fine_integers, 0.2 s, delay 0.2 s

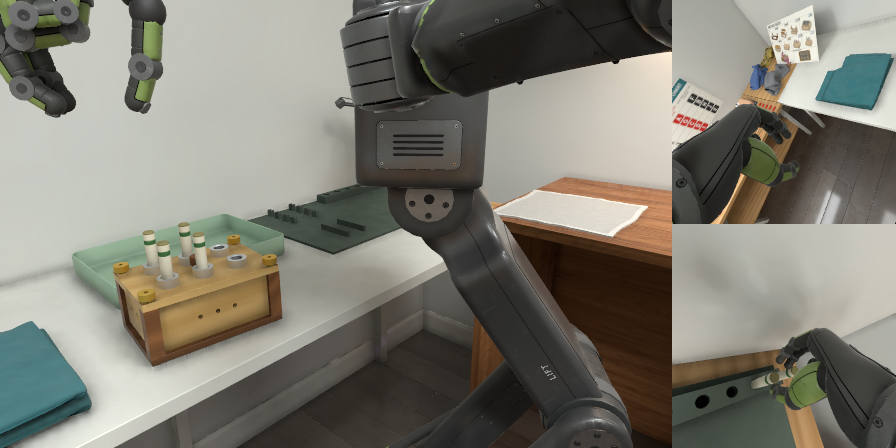R 254 -871 903, 0 0 -100, 26 -96 0, 30, tips 15 24 124, 24 69 126, 6 69 125, -10 40 66, -21 39 60. L 202 477 1178, 1 1 -100, -94 -34 -1, 34, tips 15 -22 125, 24 -71 125, 6 -71 125, -10 -40 66, -21 -39 59. Base. Camera -26 768 1192, 22 -92 -31, -97 -22 -3
25446,-87100,90328,-31108,-4159,-20,2974,1514,2428,12432,2407,6868,12552,626,6937,12505,-978,4008,6594,-2145,3870,5987,20245,47743,117849,-25621,17989,-83,3403,1530,-2221,12451,2351,-7141,12502,585,-7108,12501,-1008,-4016,6591,-2100,-3929,5904,0,0,0

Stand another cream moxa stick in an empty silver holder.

25396,-87130,87625,-31108,-4164,-12,2995,1520,2461,12432,2405,6803,12543,624,6943,12502,-984,4004,6579,-2137,3873,5972,20260,47746,117848,-25630,17994,-93,3362,1586,-2271,12480,2352,-7159,12500,572,-7135,12460,-1017,-4036,6558,-2132,-3929,5867,-8,2,4
